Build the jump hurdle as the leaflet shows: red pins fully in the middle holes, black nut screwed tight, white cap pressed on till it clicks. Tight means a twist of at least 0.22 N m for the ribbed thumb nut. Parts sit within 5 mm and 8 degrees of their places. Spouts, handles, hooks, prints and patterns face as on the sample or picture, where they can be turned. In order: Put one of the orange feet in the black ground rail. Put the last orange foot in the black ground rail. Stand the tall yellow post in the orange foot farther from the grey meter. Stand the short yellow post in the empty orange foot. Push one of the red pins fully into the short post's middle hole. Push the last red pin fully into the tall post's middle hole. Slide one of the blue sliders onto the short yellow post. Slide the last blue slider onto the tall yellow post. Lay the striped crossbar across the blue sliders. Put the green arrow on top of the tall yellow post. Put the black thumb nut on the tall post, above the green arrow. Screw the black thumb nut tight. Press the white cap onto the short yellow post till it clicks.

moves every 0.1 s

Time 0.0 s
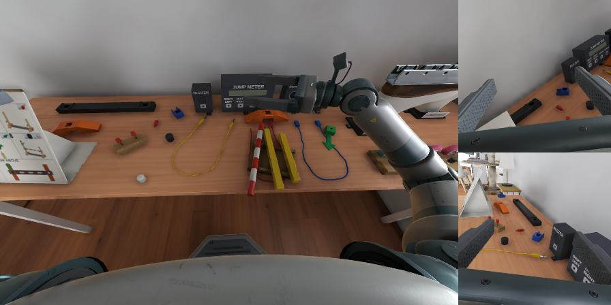C554 R515568354409514538539505592128e638600287 L372545325551513585584516448128e347611229 E497553

R501499499 L501499499
hold
E505499
E523493
E553484
E587474
E616466
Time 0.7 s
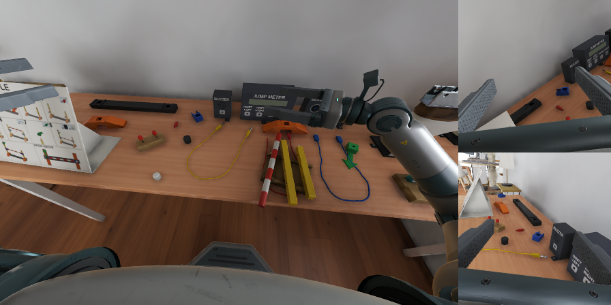C552 R532569351414514549551505586128e645601268 L386546340561513578576516437128e349612248 E505551

E635460
E640459
E632461
E611467
E579476
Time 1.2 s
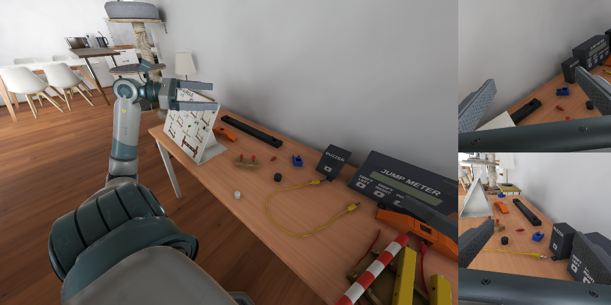C539 R608574291472514595596505528128e633606153 L495551384598513514512516402128e405618343 E548538

hold
hold
hold
hold
hold
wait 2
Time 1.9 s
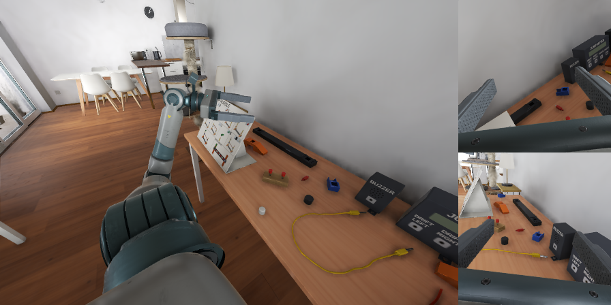C536 R616576274487514598599505513128e620607134 L519552382599513499497516401128e424619356 E557535

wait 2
R499498499 L499497499
R499494499e500496501 L499493499e500495500
R499489499e500490501 L499488499e500489500
R500483499e500484500 L499483499e500484500
R500478499e500479500 L499479498e500479500
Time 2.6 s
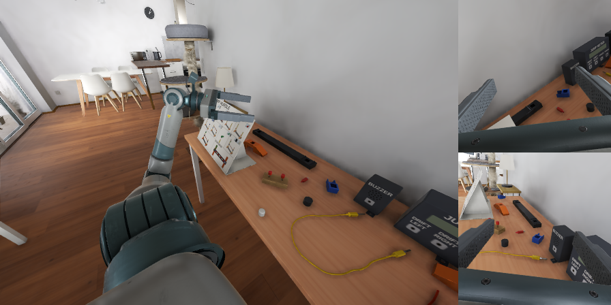C536 R616575274487514598599505513128e620608134 L519552382599513499497516401128e424619356 E557535

R500473499e501475501 L500474499e500475501
R499469499e502472502 L500468499e500470503
R499469499e501472502 L500468499e500470503
R499469499e501473502 L499469498e500470502
R499471499e500473501 L499471498e500472500
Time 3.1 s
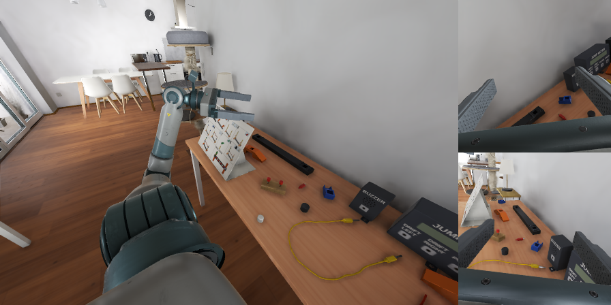C536 R616574274487514598599505513128e621608134 L519551382599513499497516401128e424619356 E557535

R500470499e500472501 L499470499e500471501
R500470499e500472501 L500470499e500471501
R500472499e500473500 L500472499e500473500
R499472499e500473500 L500472499e500473500
R499473498e499474500 L499473498e500474499
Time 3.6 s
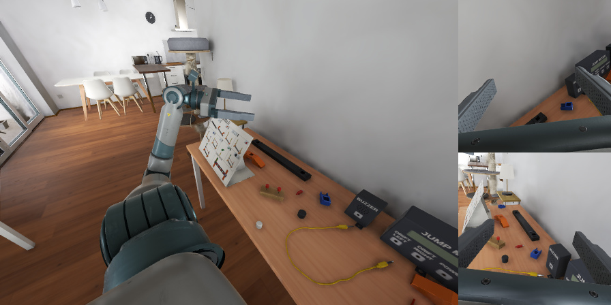C536 R616574274487514598599505513128e621608134 L519551382599513499497516401128e423619356 E557535

R499472498e500473500 L499471498e500472500
R499473498e500474500 L499472498e500473500
R500473499e500474501 L499473499e500474500
R500472499e500474501 L499472499e500473500
R500471499e500473501 L500471499e500472501
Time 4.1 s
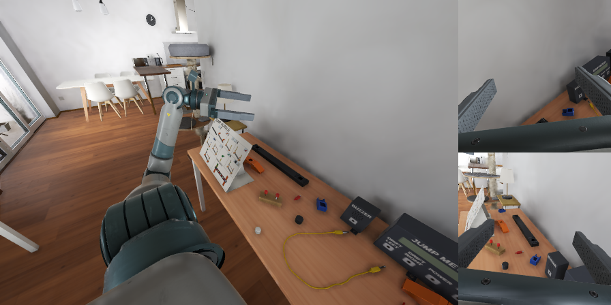C536 R616574274487514598599505513128e621608134 L519551382599513499497516401128e423619356 E557535

R499472499e500473501 L500471499e500472500
R499472499e500473501 L500471498e501472500
R499472499e500473500 L499471498e501472500
R499472499e500473500 L499472498e501473500
R499472498e500473500 L499472499e500473500
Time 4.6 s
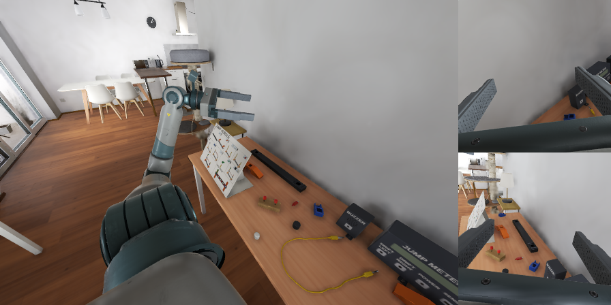C536 R616574274487514598599505513128e621608134 L519551382599513499497516401128e424619356 E557535

R500471498e500473501 L499472499e500472500
R500471498e500473501 L499471499e500472500
R500471499e500472501 L499471498e500472500
R499471499e500472501 L500470498e500471501
R499472499e500473501 L500471498e500472500
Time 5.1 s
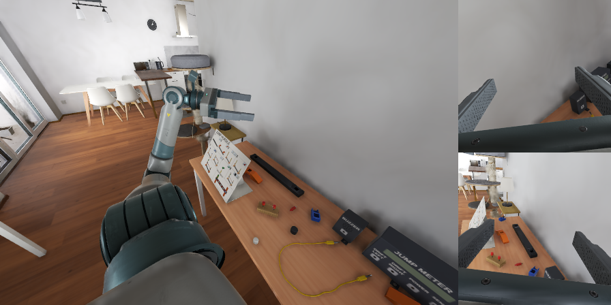C536 R616574274487514598599505513128e621608134 L519551382599513499497516401128e423619356 E557535

R499473499e499474500 L500473499e500473499
R499477499e498475499 L499476499e501477497
R499481498e498479499 L499481499e501481497
R499487498e499486499 L499486498e501487498
R500492498e500493500
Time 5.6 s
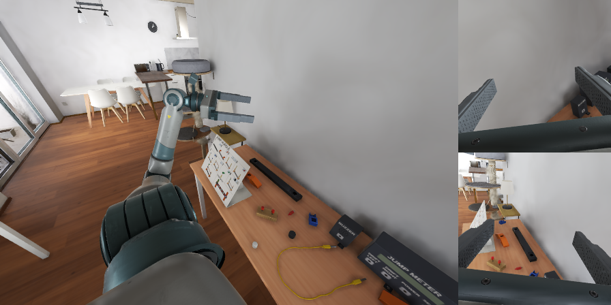C536 R616576274487514598599505513128e620608134 L519553382599513499497516401128e424619355 E557535

Re501497501
hold
hold
hold
hold
B501503501
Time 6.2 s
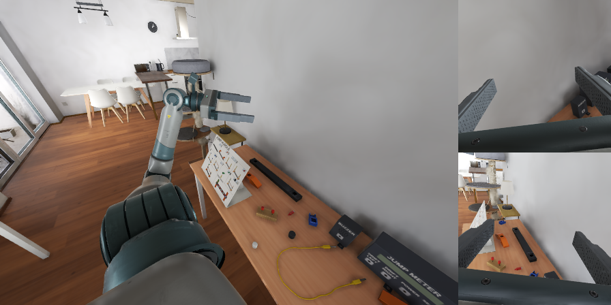C536 R616575274487514598599505513128e620607133 L519552382599513499497516401128e424619355 E557535

R499499499 B504510503
B507519505
B510527507
B513534509
B516540511
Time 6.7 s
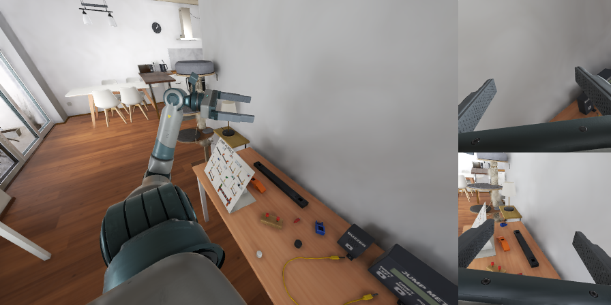C536 R616576274487514598599505513128e620608135 L519552382599513499497516401128e423619356 E557535

B518546513
B520551515
B521556516
B522560517
B523563517
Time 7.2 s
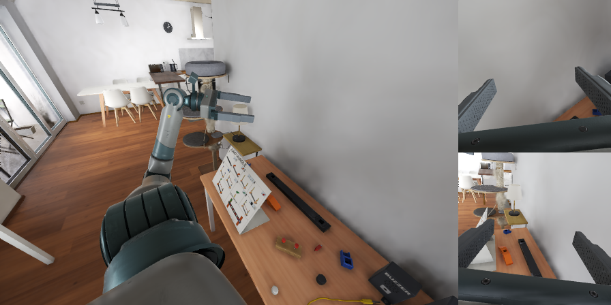C536 R616576274487514598599505513128e620608139 L519552382599513499497516401128e421619359 E557535

B524565518
B525565518
B525565518
B524564518
B523562518
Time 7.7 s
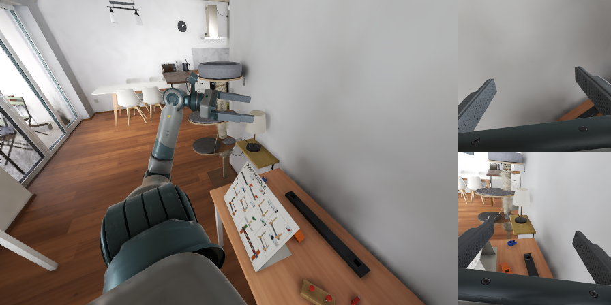C536 R616576274487514598599505513128e620607133 L519552382599513499497516401128e423619355 E557535

B522559517
B521555515
B519550514
B517545513
B515539511
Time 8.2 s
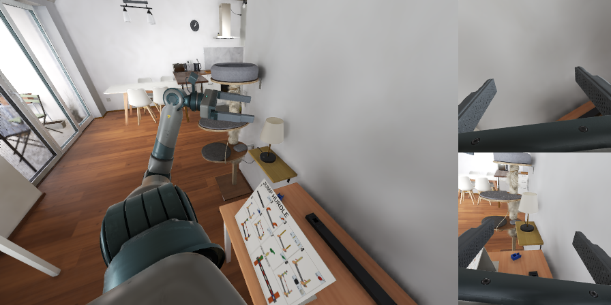C536 R616575273487514598599505513128e620607135 L519552381599513499497516401128e423619357 E557535

B512532509
B509524507
B507516505
B504508502
hold
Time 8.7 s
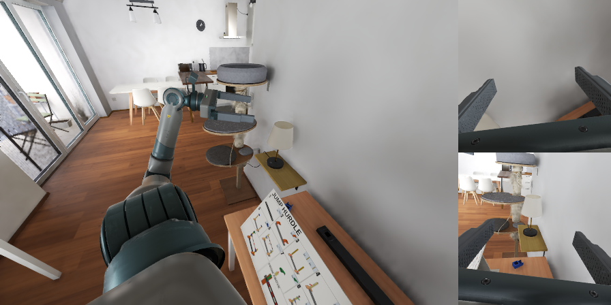C536 R616575273487514598599505513128e620607132 L519552381599513499497516401128e424618354 E557535

hold
hold
hold
hold
hold
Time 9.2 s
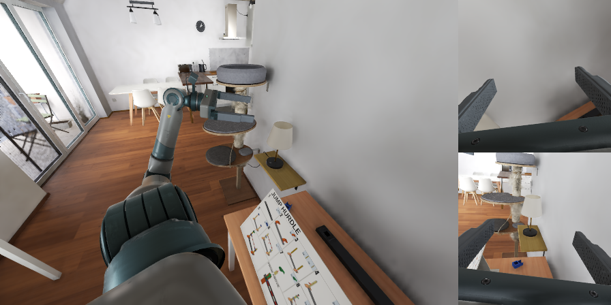C536 R616575274487514598599505513128e620607134 L519552382599513499497516401128e424619356 E557535

hold
hold
E499501
E487503
E464507
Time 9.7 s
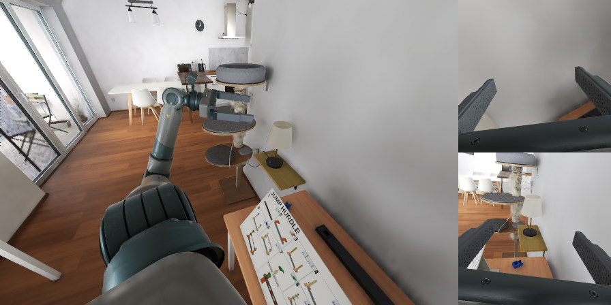C536 R616575275485514598599505514128e621607135 L517552382599513500498516401128e422619355 E557536

E434512
E404518
E377523
E357527
E344529
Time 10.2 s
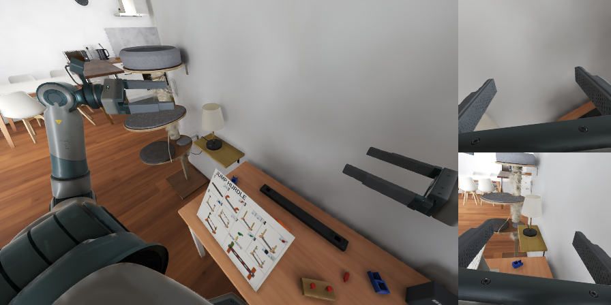C542 R575573328439514578579505561128e650605209 L436550371586513549547516413128e367616301 E527541

E339530
E343530
E354527
E374524
L501499499 E400519
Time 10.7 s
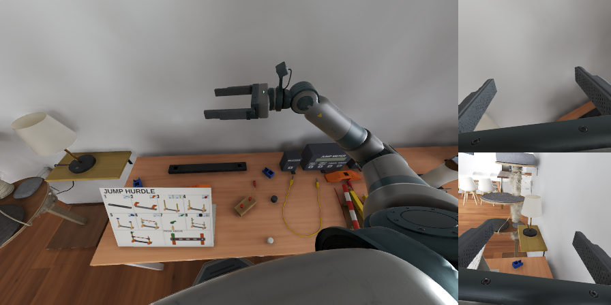C551 R475569353401514508509505599128e613601327 L348546281522513597596516476128e354612182 E479550

E431513
hold
hold
hold
hold
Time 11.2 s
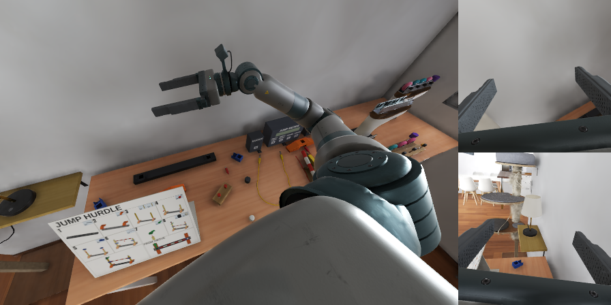C553 R446568345402514484485505599128e586600352 L340545245499513599599516499128e368611150 E466553

hold
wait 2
R510505501
R521511504500500499500
R536520507501500498500
R547527509502501496500
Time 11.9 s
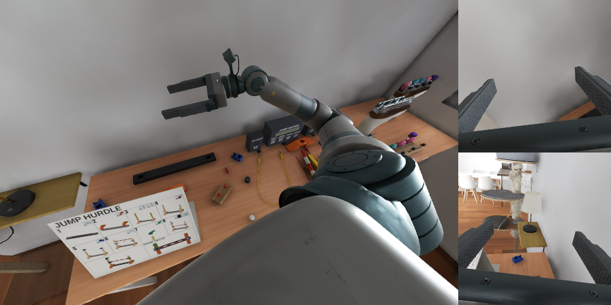C553 R451571346402515484485505599128e593599349 L340545244499513599599516499128e369611150 E466553

R554533511504501493500
R557536512505501490500
R559538513507501486500
R559539513508501483500
R558539512509501482500
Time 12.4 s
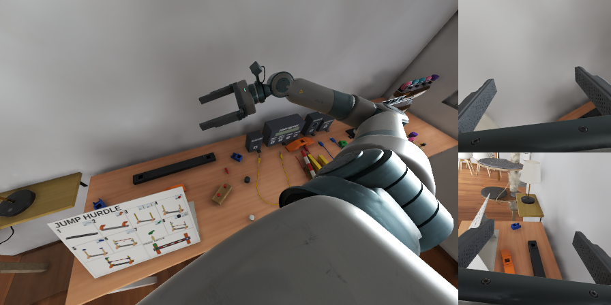C553 R476588352406533489488499599128e617585337 L340545244499513599599516499128e368611150 E466553

R557538512509501481500
R553535511508501481500
R548531510508501482500e516395490
R545529509507500483500e508402491
R550531511508500482500e501416489
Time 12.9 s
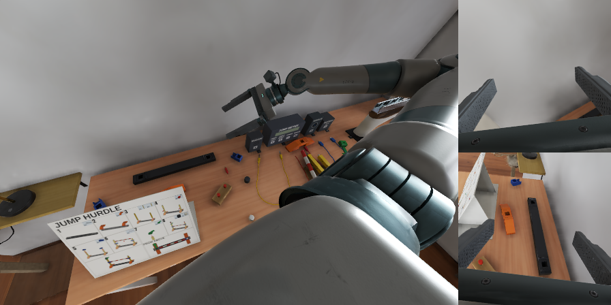C553 R497603356418557495487491599128e629548330 L339545245498513599599516499128e368611150 E466553

R557535514508500480500
R562538516509500479500
R564539517509500478500
R563539518509500477500
R563539519508499477500
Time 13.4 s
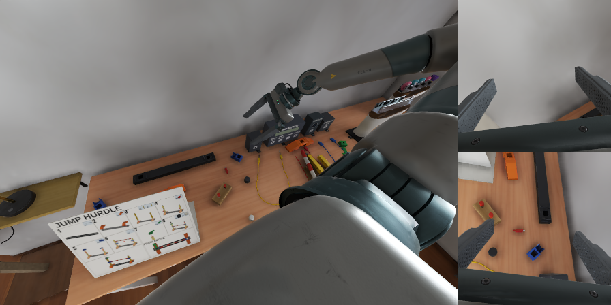C553 R519617362436577502484483597128e628525325 L340545245499513599599516499128e368612150 E466553

R562539521508499477500
R562539523507499477500e475468512
R561539524507499476500e470470518
R561539525507498476500e466475523
R560538526507498476500
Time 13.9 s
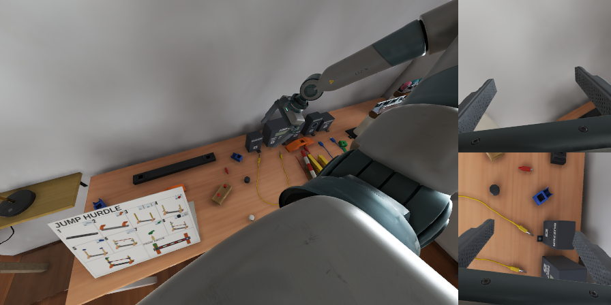C553 R547636373467594511475480595128e619512330 L339545245498513599599516499128e368611150 E466553

R560537527506498477460
R559536527506498477460
R559536527506498476462
R559536527506498476500e483520525
R560536528505498477500e486526524
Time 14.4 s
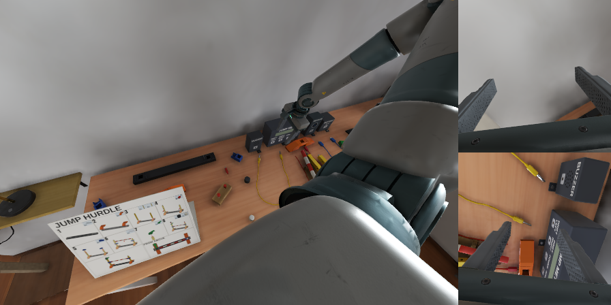C553 R571651384499598518465483592075e609514340 L340545244498513599599516499128e368611150 E466553

R559536528504499478500e490531522
R558536527504499480500e492534520
R557536526503499483500
R555537525503499486500
R550538523502499490500
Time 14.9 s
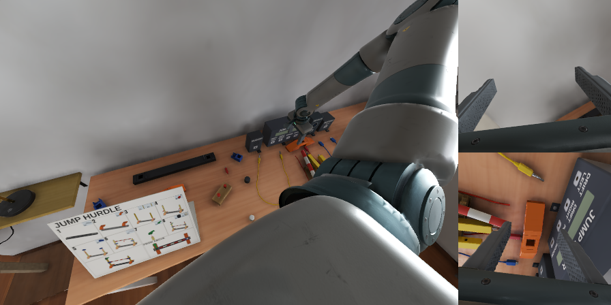C553 R595667396524595522460489591075e605527348 L340545244499513599599516499128e368611150 E466553

R543538520
R531534514501500497500
R519528509
R509518504
hold
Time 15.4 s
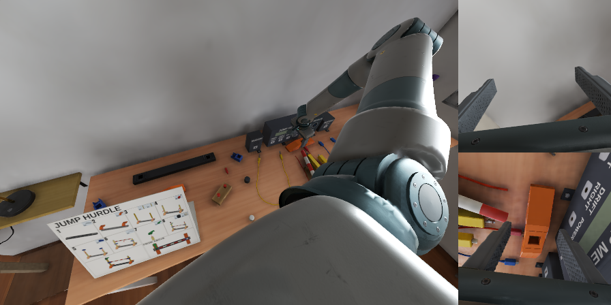C553 R605679400528594522459490591075e605540352 L340545244499513599599516499128e368611150 E466553

hold
hold
hold
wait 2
R500498499
hold
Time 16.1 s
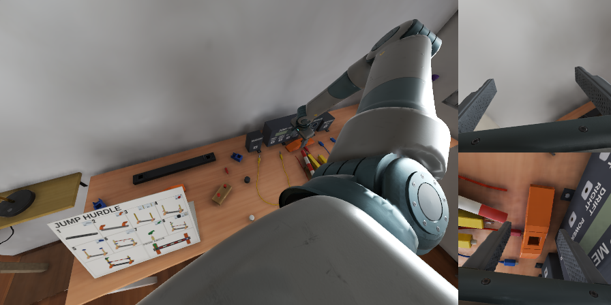C553 R605680401527594522459490591075e605541352 L340545244499513599599516499128e368611150 E466553

hold
hold
R500508502
R500514504500499500500
R500514503
hold
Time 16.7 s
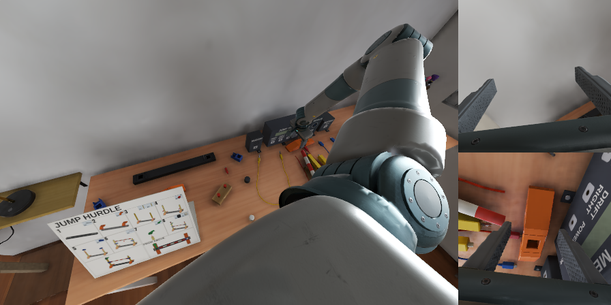C553 R605683402528593522459490591075e603543353 L340545244499513599599516499128e368611150 E466553

R500502500
hold
hold
hold
hold
R502497500
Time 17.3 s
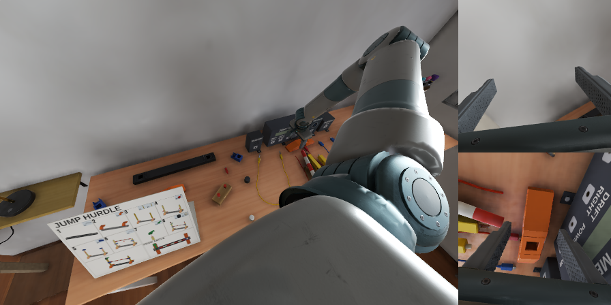C553 R605684402527594523459490591075e603544354 L340545244499513599599516499128e368611150 E466553

R505495501501500499500
R508491503502500499500e509499494
R512488505503500498500e515500490
R515486506503500498500e523502484
R518484506503501498500e528505480
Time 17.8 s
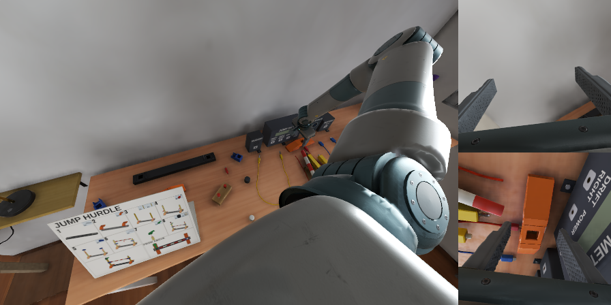C553 R609680404529592525459489590075e608544350 L340545244499513599599516499128e368611150 E466553

R520484505503501497500e530507477
R520484505503501497500e533511473
R520485503503501497500e534516470
R518486502503501498500e535523468
R516489499503501498500e533529466
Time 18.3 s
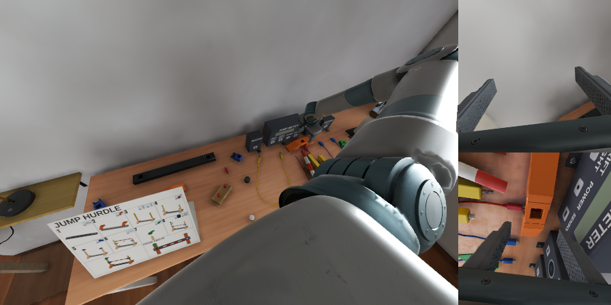C553 R617674406533590528459487590075e622549339 L340545244499513599599516499128e368611150 E466553

R512493497e530535466
R509496495501501499500e525539468
R504499495500501499500e519544471
R498502494499501500500e515547472
R491505494498500501500e510550474
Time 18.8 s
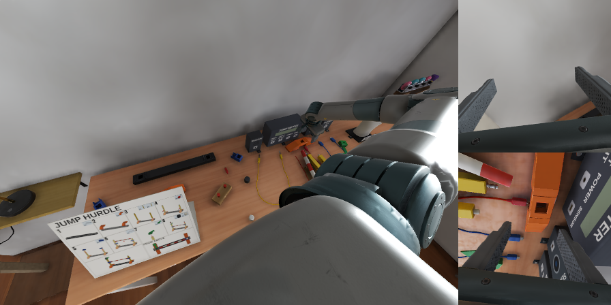C553 R619673404534590528461487591075e632565325 L339545245499513599599516499128e368611150 E466553

R486507493e505554476
R482508494498499502500e499552482
R480508495498499502500e495549485
R478508496497499503500e491546489
R477507497497499503500e489541492
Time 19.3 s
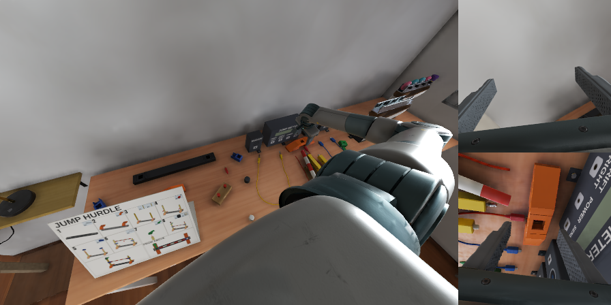C553 R611677403531592525460489591075e632586317 L339545245499513599599516499128e368611150 E466553

R478506497498499503500e489536494
R481504498498499502500e489529496
R485503498499499502500e491522497
R489501499499499501500e493515499
R494501499
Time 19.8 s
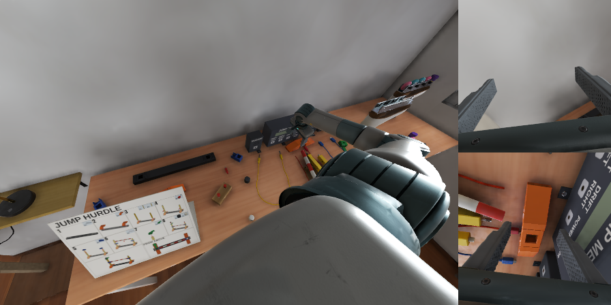C553 R604679402528593523459490591075e628597315 L339545245499513599599516499128e368611150 E466553

hold
hold
R500501499
R501510501
R502520502
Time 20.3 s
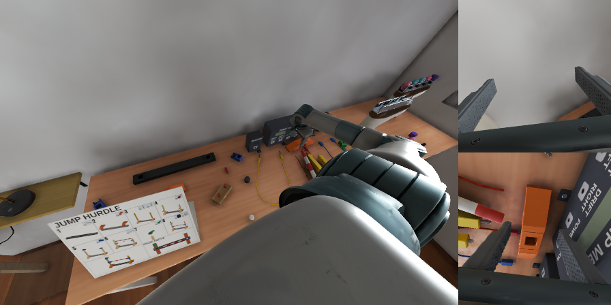C553 R604681402528593523459490591075e627599316 L340545245499513599599516499128e368611150 E466553

R503530503
R505535503
R504531503e489520497
R504524502e491516497
R502514501e494511497
